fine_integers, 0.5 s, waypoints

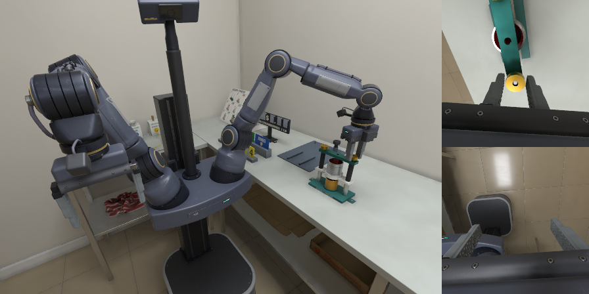R 365 -316 314, 0 0 -100, 0 -100 0, 110. L 424 477 193, 0 0 -100, 28 96 0, 34. Base. Camera 764 -275 588, -79 44 -43, 51 86 -6
36457,-31558,31423,-31407,14,31,11000,42385,47735,19274,-4367,-31093,-36,3370,0,0,0

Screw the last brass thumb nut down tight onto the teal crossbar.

36468,-31605,31406,-31399,16,26,11000,42383,47745,19297,-9037,-30066,-43,2415,9,16,-8
